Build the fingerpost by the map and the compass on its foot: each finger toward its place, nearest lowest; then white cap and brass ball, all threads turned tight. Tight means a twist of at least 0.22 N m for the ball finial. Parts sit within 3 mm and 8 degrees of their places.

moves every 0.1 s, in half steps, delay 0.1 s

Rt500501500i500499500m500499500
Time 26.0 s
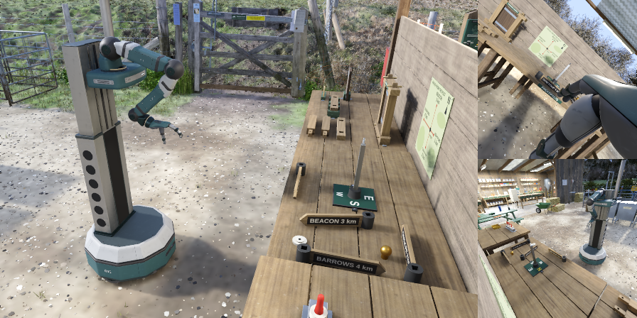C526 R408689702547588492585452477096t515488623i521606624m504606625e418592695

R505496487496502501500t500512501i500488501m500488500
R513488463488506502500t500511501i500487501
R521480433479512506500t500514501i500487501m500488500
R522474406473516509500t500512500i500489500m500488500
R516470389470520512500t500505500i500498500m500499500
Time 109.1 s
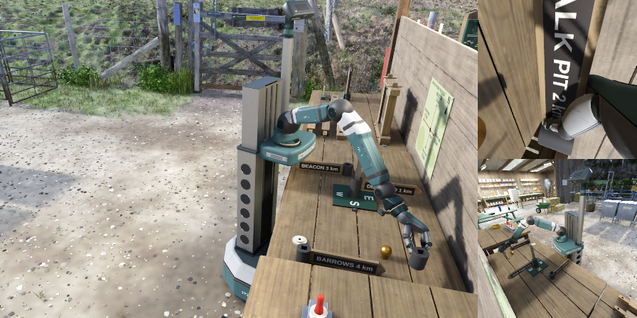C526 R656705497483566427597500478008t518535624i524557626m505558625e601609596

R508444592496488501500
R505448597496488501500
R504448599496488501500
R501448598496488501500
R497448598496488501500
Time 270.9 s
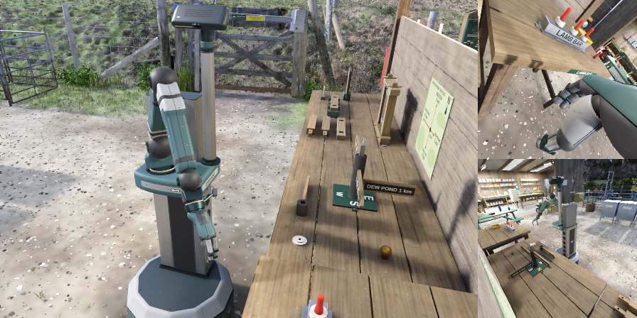C526 R472691478500600500540500408063t515508624i521585625m504586625e434572554

B450504425
B453504430
B455504433
B458503437
B461503444
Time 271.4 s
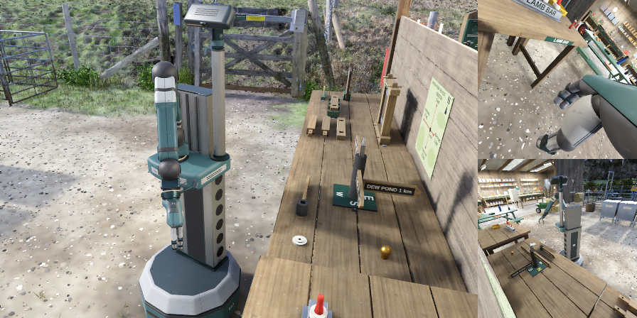C526 R446691492500600500513500401063t515508624i521585625m504586625e431572576

B465502450
R500500500 B469502455
B473502463
B477501469
B481501476
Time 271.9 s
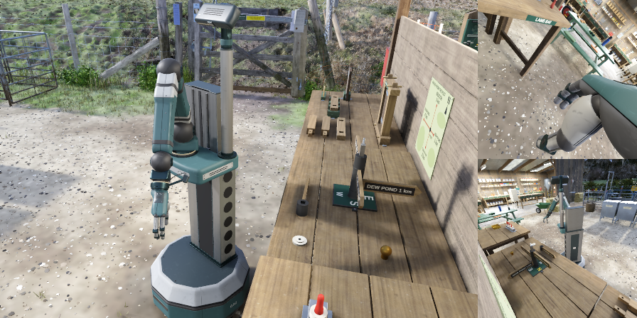C526 R433691505500600500495500400063t515508624i521585625m504586625e433572591

B486501482
R500500498 B491501487
B496501493
B497501498
R500502500 B494501503
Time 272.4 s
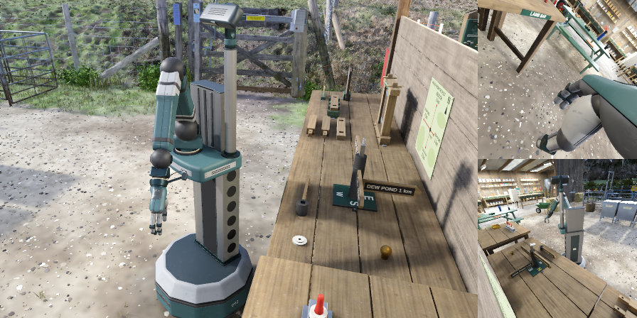C526 R431691510500600500491500400063t515508624i521585625m504586625e435572597

B487501510
B480501518
B472500528
R502498502 B466499538
B460499545
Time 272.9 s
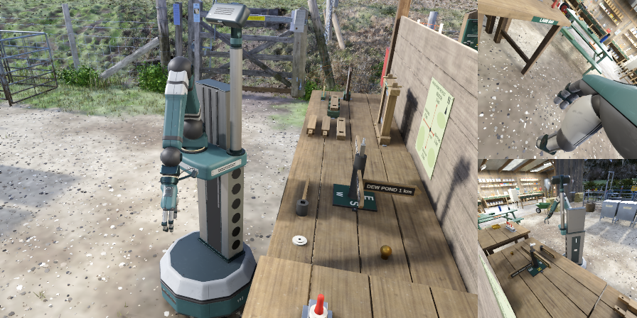C526 R442691515500600500494500400063t515508624i521585625m504586625e442572602

B454498549
B448497553
B444496557
B439495559
B435495561
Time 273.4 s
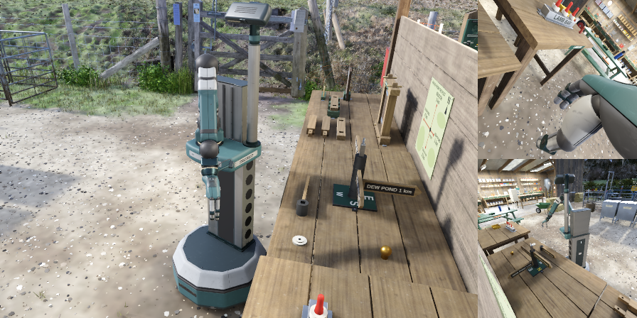C526 R482691534500600500510500401063t515508624i521585625m504586625e466572618

R502498502 B431494562
B429494563
B427494563
B425494562
B423494563
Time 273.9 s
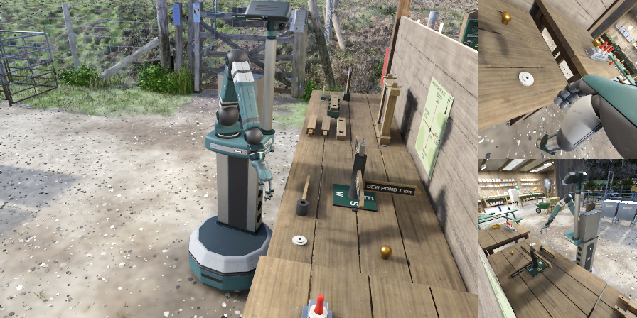C526 R531691571500600500532500405063t515508624i521585625m504586625e496572648

R500500502 B423494562
B424494560
B426494559
B428494557
B429495556
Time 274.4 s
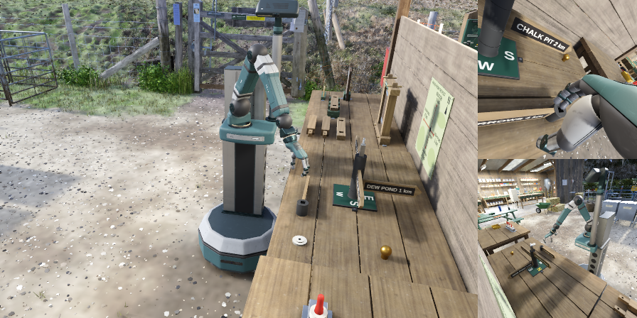C526 R573691622500600500554500416063t515508624i521585625m504586625e521572689

B431495553
B435495551
B440496548
B445497541
R498500498 B449497537
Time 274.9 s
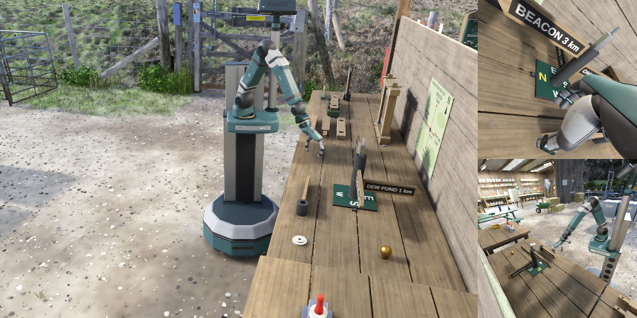C526 R598691672500600500569500428063t515508624i521585625m504586625e534572728

B455497533
B461498528
R500500498 B467498521
B473499516
R500500500 B480499510
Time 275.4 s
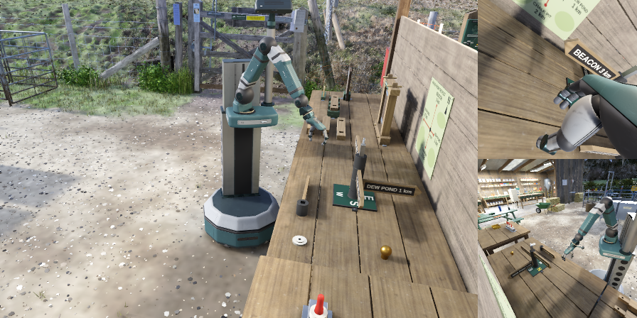C526 R609691706500600500578500438063t515508624i521585625m504586625e538572755

B487499504
B494499502
B498499507
B500499523
B501499543
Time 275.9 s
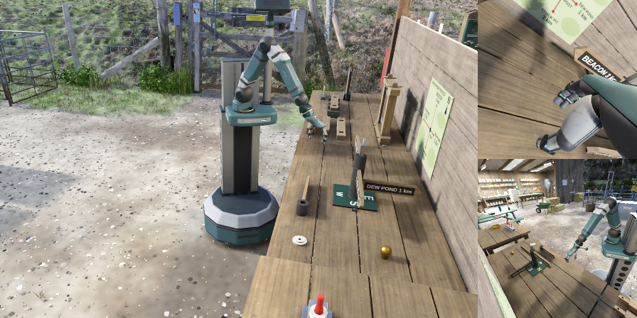C526 R610691713500600500580500439063t515508624i521585625m504586625e538572762

R501498504 B501499558
B500499564
R500500502 B500499562
R500500500 B500499552
B501499536
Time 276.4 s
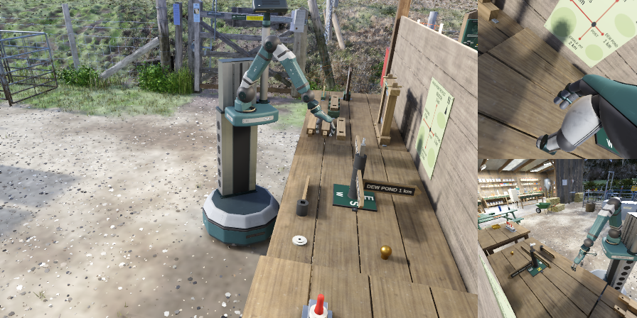C526 R626691737500600500590500457063t515508624i521585625m504586625e545572770

R500500498 B501499517
hold
R500500498
hold
hold
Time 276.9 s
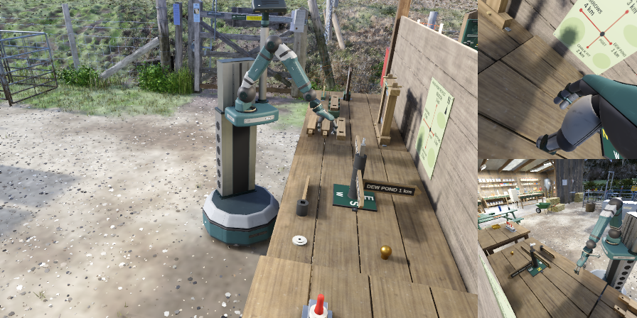C526 R629691742500600500592500461063t515508624i521585625m504586625e547572772

hold
hold
R503504473500506500500t500512500i500489500m500489500 B500500500
R506506440500512500500t500513500i500488500m500488500
R507510405500518500500t500512500i500488500m500488500
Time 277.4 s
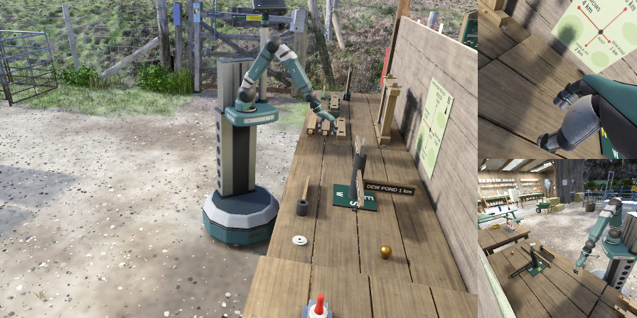C526 R629691738500600500591500459053t515513624i521580625m504581626e547572771

R505514385500520500500t500510500i500488500m500488500
R499514372500522500500t500509500i500488500m500488500
R491514365500524500500t500509500i500488500m500488500
R483514363500524498500t500510500i500494500m500494500
R477514364498524498500t500501499i500498499m500499499
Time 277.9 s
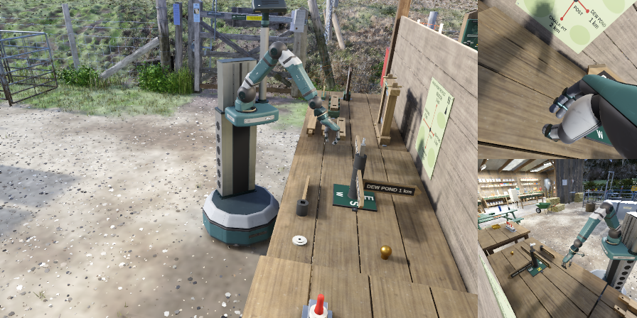C526 R629695708500600501581501442019t515528624i521562626m504562626e553579759

R471514365498522500500t501509497i499492497m500496498
R463514367498522500500t500501500i500498500m500498500
R456512370498522500500t501510498i500493498m500496499
R450512371500522498500t502517495i500490497m500494498
R446512372498522498500t500499501i500503501m500501500
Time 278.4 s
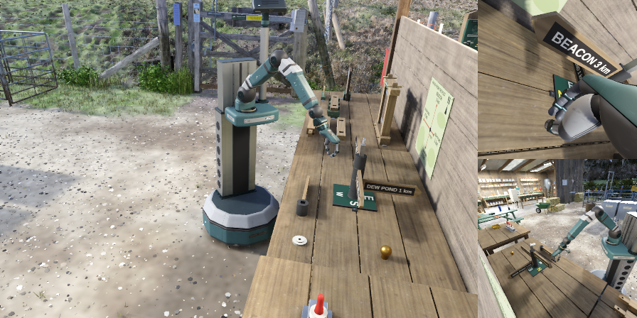C526 R621698675500600500568500427005t516537623i521555624m504558624e553588744

R440514375498522500500t500498501i500502501m500500501
R435512380500520500500t499492503i500506502m500504502
R430512386500520500500
R430510396498518500500
R434510407498516500500
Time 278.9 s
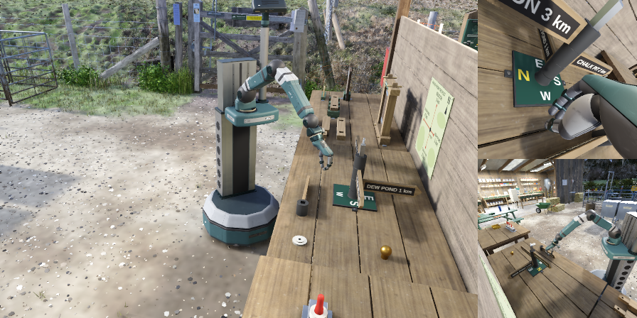C526 R605702644500600501553501415009t515535624i521558625m504559625e549598729

R445508429498514498500
R459506449498510498500
R476502472
hold
R498500498500500500500
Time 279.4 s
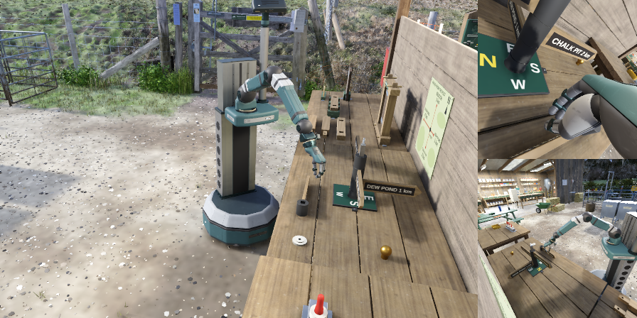C526 R595703630500600500545500411010t515534624i521559625m504560625e544604722

hold
hold
R513516491
R525536485500498500500
R520560488
R504568497
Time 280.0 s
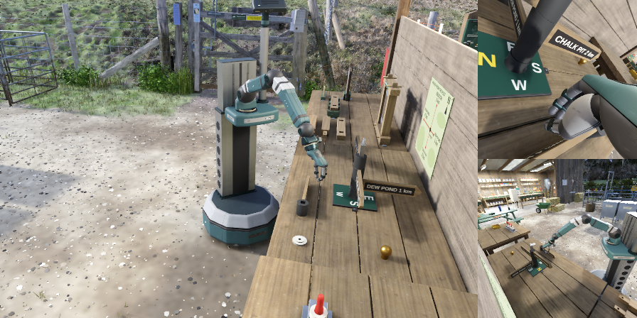C526 R598708628500600500546500411010t515534624i521559625m504560625e546609720

R478550511500502500500
R459522518500504500500
R447504523500506500500
R443500522500506500500
R439500520500508500500
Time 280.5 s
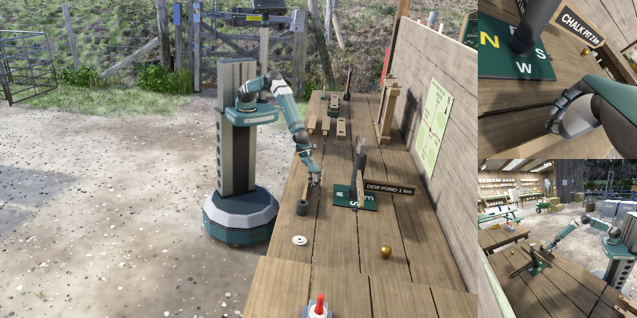C526 R590717632500600500543500410010t515535624i521559625m504560625e545610718

R434500517500508500500
R431500512500510500500
R430500506500510500500
R427500502500512500500
R428500496500512500500
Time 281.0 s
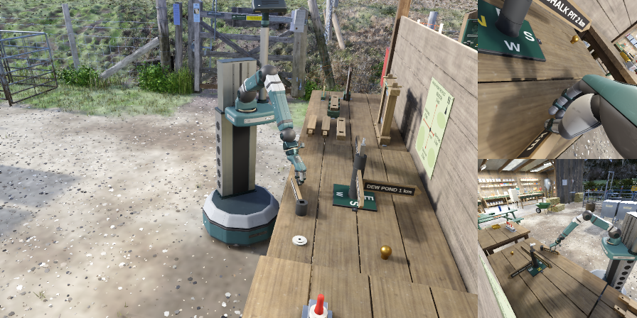C526 R573717635500600499535499406010t516535624i521559625m504560625e537603720

R427500492502512502500
R428500486502512502500m500499500
R429500482500512500500
R432500477500512500500
R437500472500512500500
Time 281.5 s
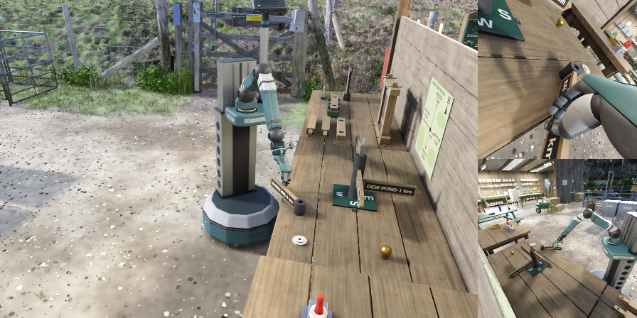C526 R555717633500600500525500403010t515534624i521559625m504559625e529600719

R443500471500510500500
R449500471500510500500
R454500473500508500500
R458500474500508500500m500501500
R463494477500506500500
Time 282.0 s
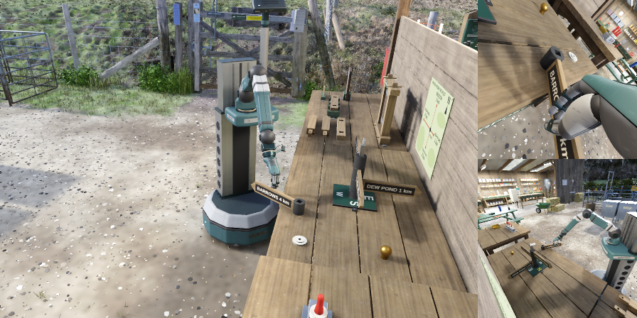C526 R541717626500600500516500401010t515534624i521559625m504559625e523602716

R479468488
R496440501
R504432509
R506444509
R503468505
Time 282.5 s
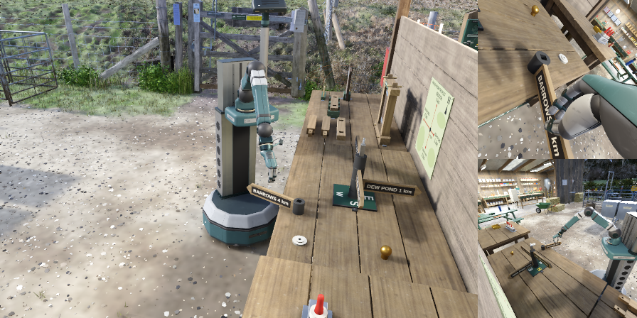C526 R538706625500600500514500401010t515534624i521559625m504560625e521598719

hold
hold
hold
hold
R508502488496508493500t500494500i500506500m500506500
R516506476495518485500t500484500i500516500m500513500
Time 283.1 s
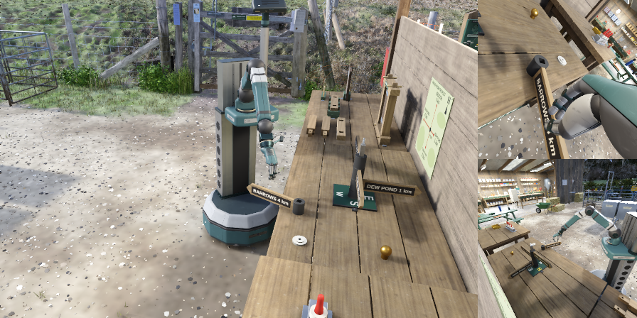C526 R539703625501600500514500401010t515534624i521559625m504560625e521595721

R524508465491526475500m500514500
R526508458489532467500t500490500m500510500
R529506453489536464500
R531504451488536460500
R533502451488534460500
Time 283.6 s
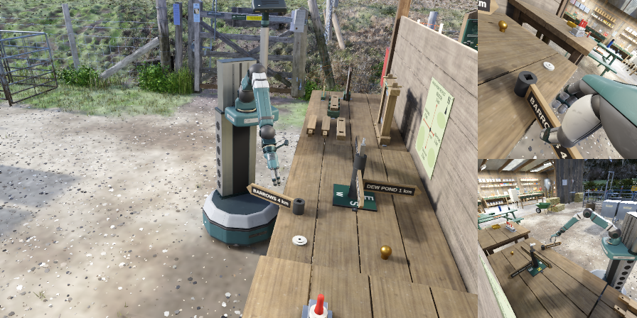C526 R546705614525596488486492401041t515519624i521575625m504575625e522601717

R531502453488532460500
R529500453487532458500
R526498456489530455500
R525496460490528459500
R520496465493522463500
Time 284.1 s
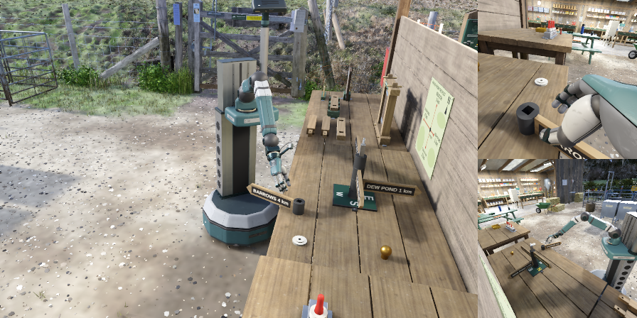C526 R555704601552579468455494411041t515518625i521575625m504575625e525610712

R515498473494518471500
R511498482496512478500
R506498491496506489500
hold
hold
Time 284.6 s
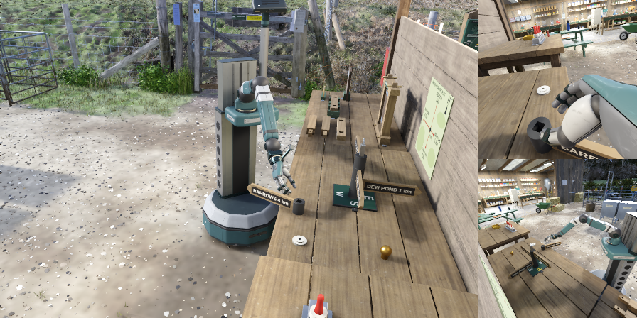C526 R559703595563566458445500417041t515518625i521575625m504575625e527615710

R500500500500500500500
R500504500
R500524498
R498546498
R498558500
R500556500
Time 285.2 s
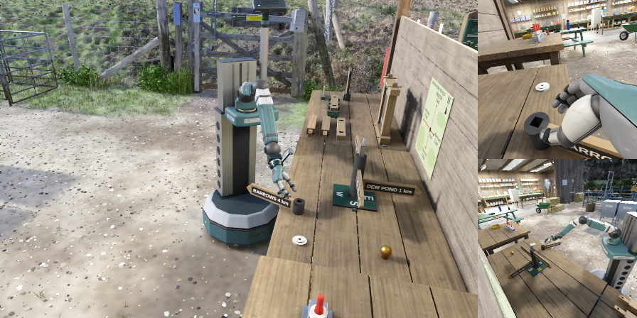C526 R559709595563566458444500417041t515518625i521575625m504575625e527619708

R500554500
R500552500
R498550500
R498542500
R498526500
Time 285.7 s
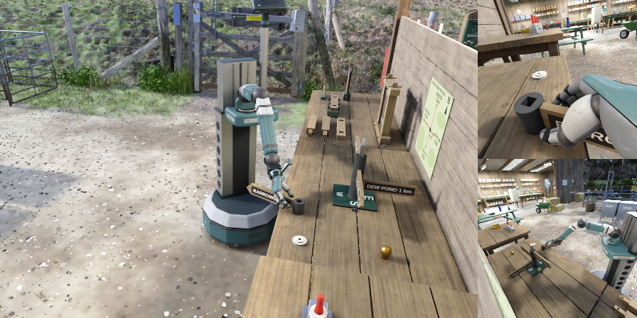C526 R559723595563566458445500417041t515518625i521575625m504575625e527629705

hold
hold
R500500500
Rt500507500i500495500m500495500
hold
Ri500495500m500495500
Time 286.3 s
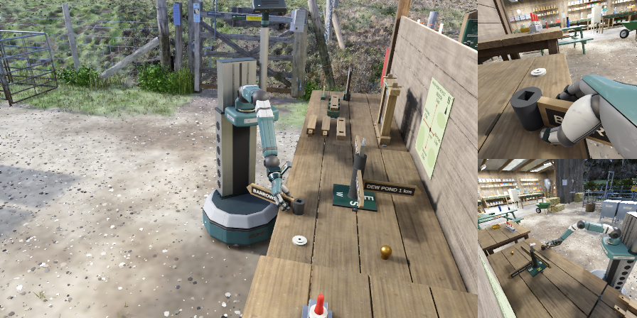C526 R559725595563566458444500417036t515521625i521573625m504573625e527632705

Rt500505500i500495500m500495500
Rt500505500i500495500m500495500
Ri500495500m500495500
Rt500505500i500495500m500495500
Rt500504500i500495500m500495500
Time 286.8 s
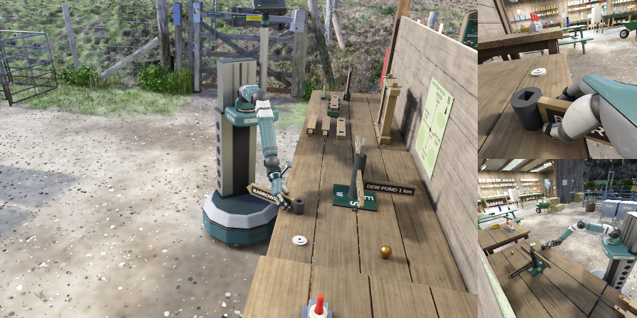C526 R559725595563566458444500417021t515529625i521565625m504565625e527632705

Rt500504500i500495500m500495500
Rt500505500i500495500m500495500
Rt500505500i500494500m500495500
Rt500501500i500498500m500499500
Rt501511496i499493497m500497498
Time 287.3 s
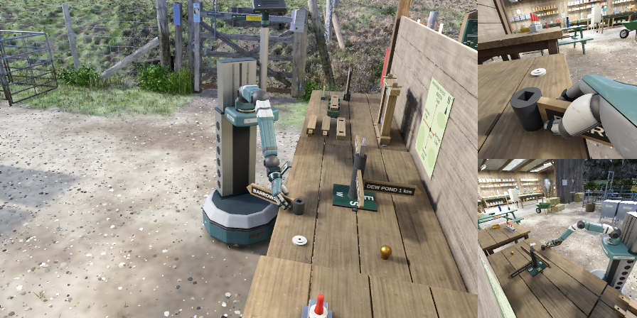C526 R558725595563566458444500417011t515533625i521560626m504559626e527632705

Rt502521491i499486494m500493496
Rt503528487i499481491m500490495
Rt503527488i499482492
Ri499481492
hold
R500496502
R500484500
R500466500
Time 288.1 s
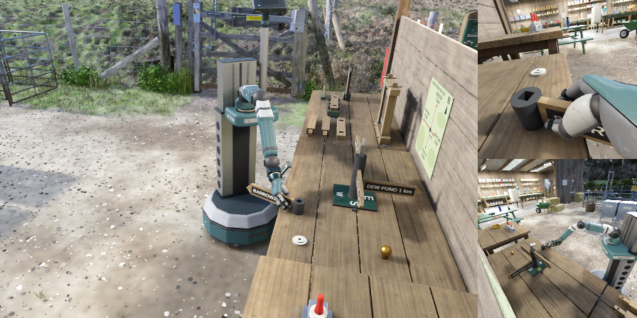C526 R559725595563566458444500417008t515535624i522559625m504558625e527632705

R500438500
R500414500
R502398502
R507394503t507528488i498484493
R522392506500498498500
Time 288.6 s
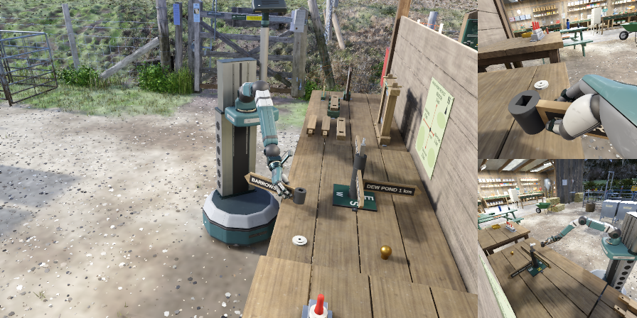C526 R558707595562566458444500417008t513535624i522557625m503559625e527620708

R536394507500496498500
R547394509498494498500
R549394511498494498500
R550392514500494498500
R552392514500494498500
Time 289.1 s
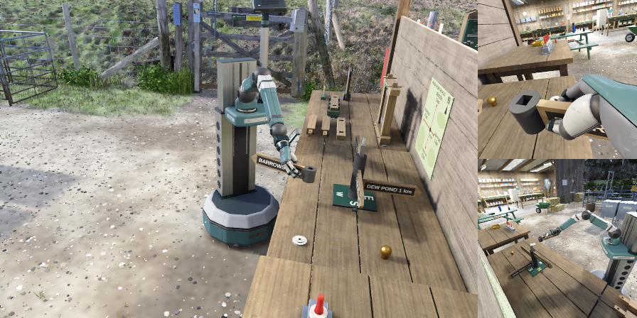C526 R568681597565565461448500414008t513535624i521557625m503559625e528605716

R552394516498492498500
R556398517498492498500
R561400518497492496500
R567404521499492496500t508528488
R575414526499490496500
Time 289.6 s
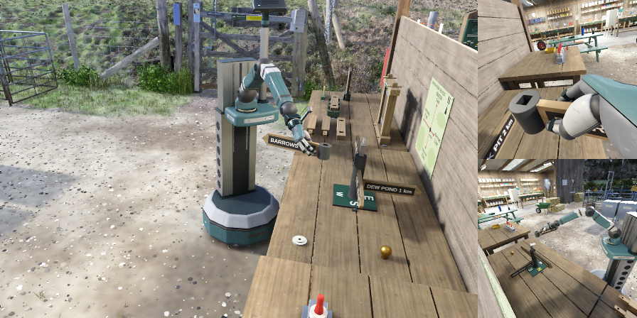C526 R582656601568564465454500411008t513535624i521557625m503559625e531594724

R582424533498488498500
R589436537497486496500
R596450542499486496500
R599470547499486496500
R602482549499486496500
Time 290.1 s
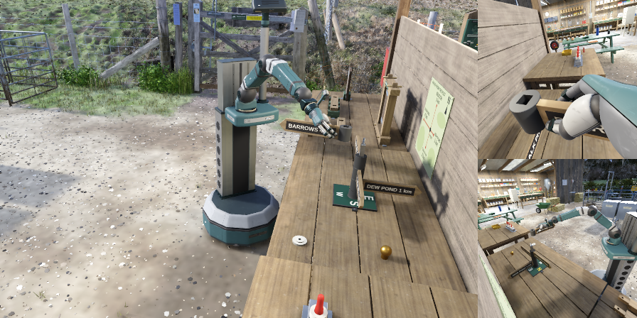C526 R605640609573563472464500407008t513535624i521557625m503559625e537591729

R596488552499486496500t509528488
R587490550499486496500
R570492545497490496500
R554494534499492496500
R529494521
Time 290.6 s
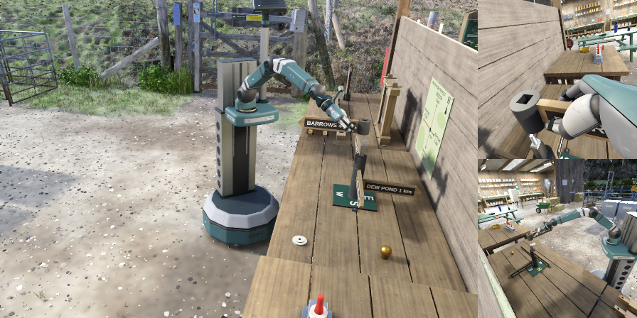C526 R627638621577561480475500403008t514535624i521557625m503558625e545592733

R510494508500498498500
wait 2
R501494504
hold
R499492504
R499492506
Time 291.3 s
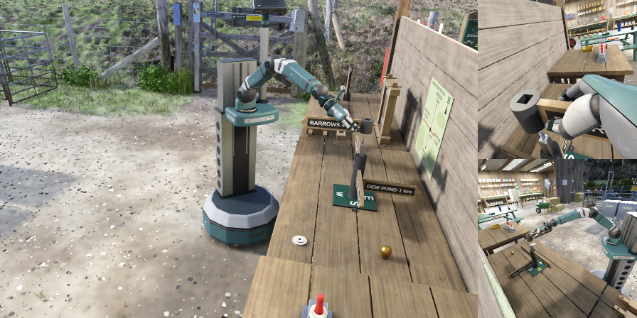C526 R630638622577561482477500403008t514535624i521558625m503558625e546592733

hold
R501494504500500498500
hold
hold
R498516502500498502500
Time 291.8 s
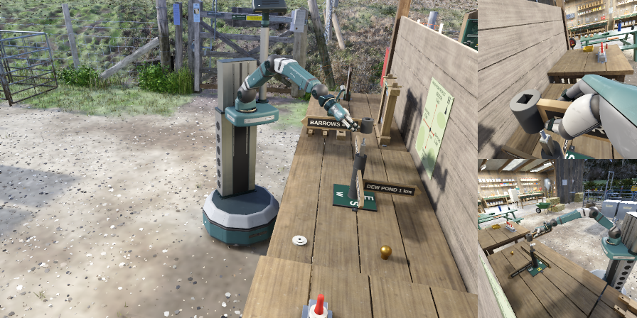C526 R630638623578560482477500403008t514535624i521558625m503558625e546592734

R498538500501498504500
R498552500
R498544500
R498534502
R498524502
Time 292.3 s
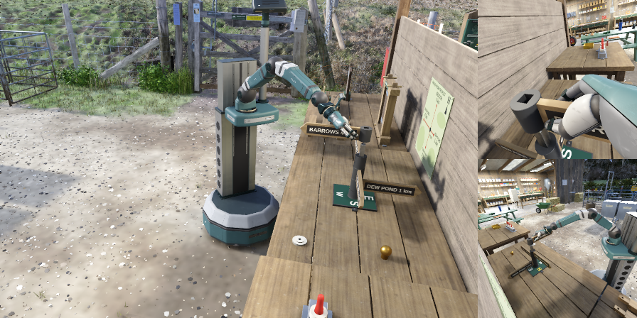C526 R630649622576562482477500403008t515535624i521558625m503558625e547594732

R498516502
R498510502
R498510502
R500510502
R499506504
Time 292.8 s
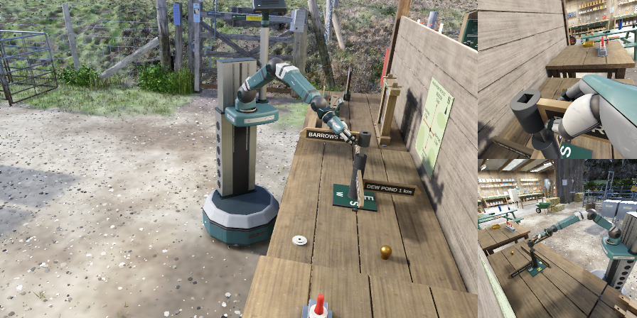C526 R629654622576562482477500403008t515535624i521558625m503558625e548596731

hold
R498494502
hold
R500496502500500500500
R499498504500498502500
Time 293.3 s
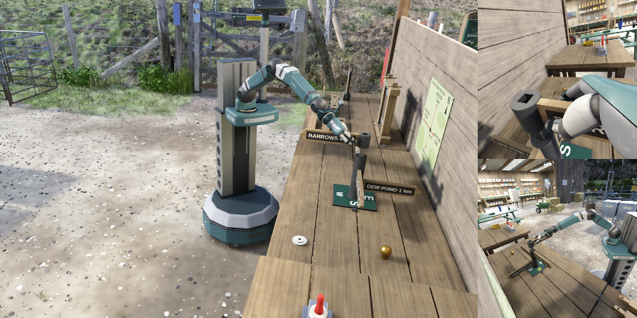C526 R630655622576562482477500403008t515535624i521558625m503558625e548596730

R499504504501498504500
R498510502501498504500
R500516502501498506500
R500518502501496506500
R498520502501496506500
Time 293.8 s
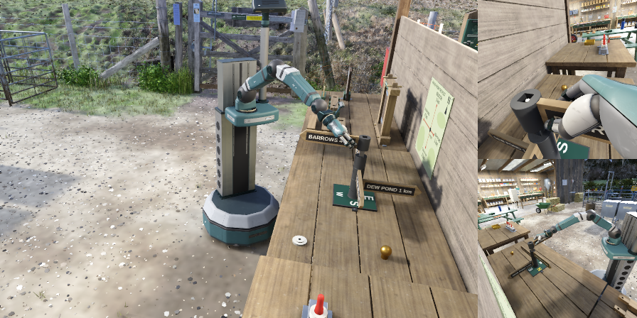C526 R630659622574566485479500402008t515535624i521558625m503558625e549598729

R498524502
R498528502
R498524502
R498514502
R498504502
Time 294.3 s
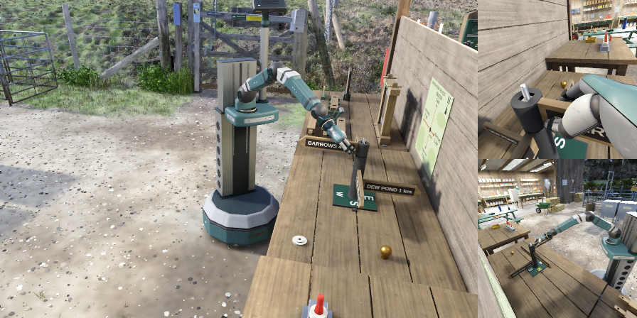C526 R629666622572567486480500402008t516535624i521558625m503558625e550600728

hold
hold
hold
R500496502500500500500t503514495i499491497m501495498
Rt500499500i500499500m500499500
R500494502t500498500i500502500m500502500
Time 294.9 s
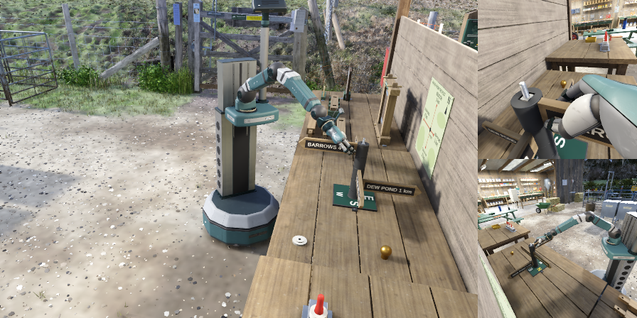C526 R629667623572567486480500402008t516535624i521558625m504558625e550601728

R500494502t500496500i500504500m500504500
R500496502t500491500i500510500m500511500
R500496502t500482500i500517500m500517500
R498476500t500486500
R496452501
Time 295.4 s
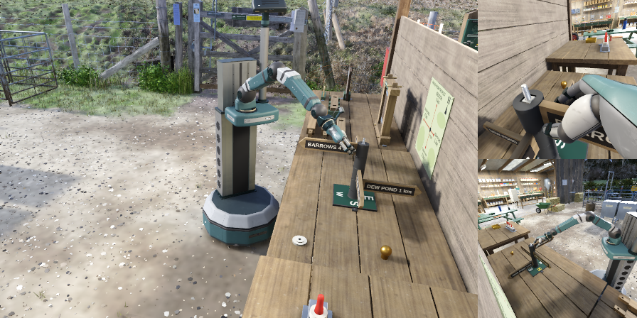C526 R630665623573567486480500402029t515525625i521569626m504569625e550600728

R485430505t500498500
R474422513500502502500
R467424541498496509500
R467436572496486519500
R473452601495478527500
